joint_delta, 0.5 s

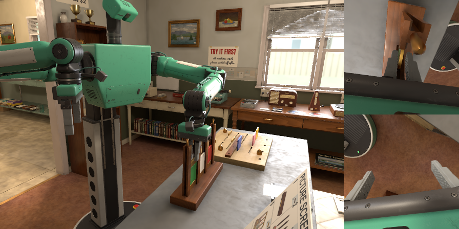R joints 102 81 -92 123 -83 97 -12, 437 -412 320, 0 0 -100, 82 -58 0, 110. L joints 82 7 -93 76 83 -84 -4, 618 -64 160, 0 -1 -100, -96 -28 0, 15. Torso joints 724. Base. Camera 1106 -704 527, -66 71 -25, 73 68 1

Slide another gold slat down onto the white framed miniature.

R502500501500502502500500 L514502506505515490500499 T498 B500500500
